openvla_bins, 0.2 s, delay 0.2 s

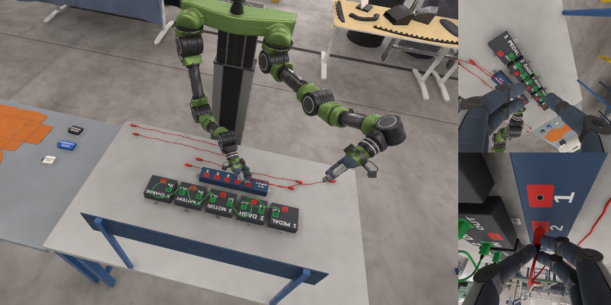R 94 138 1334, 53 71 47, 18 -64 75, 1, tips 0 -6 145, 12 15 147, -12 8 147. L 345 82 918, -50 59 64, -62 27 -73, 26, tips 0 22 146, 12 -21 147, -12 -21 147. Base. Camera 1203, 8 -63 -78

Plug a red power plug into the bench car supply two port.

128 129 129 128 128 128 0 128 128 128 128 128 128 128 128 128 128 128 128 128 128 128 52 128 128 128 128 128 128 128 128 128 128 128 128
